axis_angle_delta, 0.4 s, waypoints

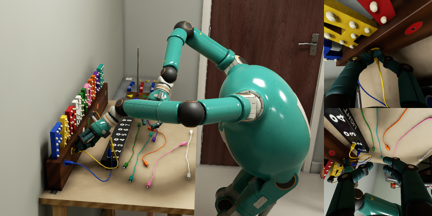R 455 225 983, 27 67 -70, -96 12 -26, 22, tips 0 -20 145, 12 19 147, -12 19 147. L 704 398 942, 70 28 -66, -27 -75 -60, 0, tips 0 8 144, 12 2 144, -12 -16 148. Base. Camera 277 1858 1744, 7 -92 -39, -100 -9 3

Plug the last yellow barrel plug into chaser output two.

right position: -0.1 0.0 0.0; rotation: -0.91 0.41 0.04 0.2; gripper: 2.1; thumb: 0.0 0.0 0.0; index: 0.0 0.0 0.0; middle: 0.0 0.0 0.1
left position: 0.0 0.1 0.2; rotation: -0.28 0.35 0.90 0.9; gripper: 2.0; thumb: 0.0 0.9 0.0; index: 0.0 -1.9 0.2; middle: 0.0 -0.6 -0.1
base: -0.1 0.0 0.0
